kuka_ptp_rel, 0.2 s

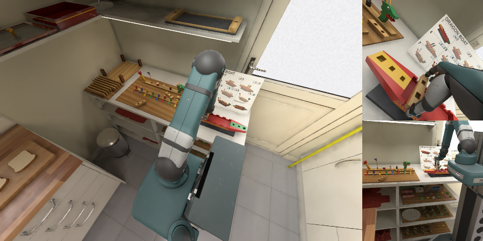R joints 93 42 121 -21 -5, 42 -515 910, -6 -3 -100, 2 -100 3, 61, tips 15 -4 124, 15 99 125, 6 45 63. Torso joints 730. Base. Head -65 55. Camera -30 107 1671, 24 -52 -82, -91 -42 0

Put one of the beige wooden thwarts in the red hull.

PTP_REL {A1 0.26, A2 0.22, A3 0.95, A4 -2.47, A5 0.19}
GRIP(46.2)
